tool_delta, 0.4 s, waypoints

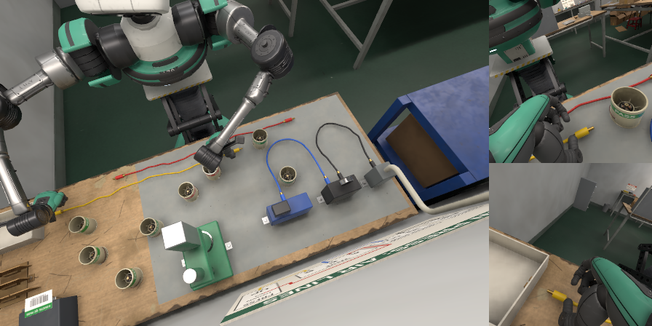R -746 771 167, -30 95 -11, -33 1 95, 14, tips 17 27 106, 17 67 108, 6 44 74, -10 40 66, -21 40 59. L -112 770 389, 31 94 9, 33 -2 -94, 13, tips 17 -27 106, 17 -67 107, 7 -43 74, -10 -41 66, -22 -39 59. Base. Camera 1609, -7 92 39, 100 8 0

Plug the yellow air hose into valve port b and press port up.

R494502546499500500500t500500500i500500500m500500500r500500499l500500500 L493499546501500501501t500500500i500500501m500499499r500500500l500500500 B500500500
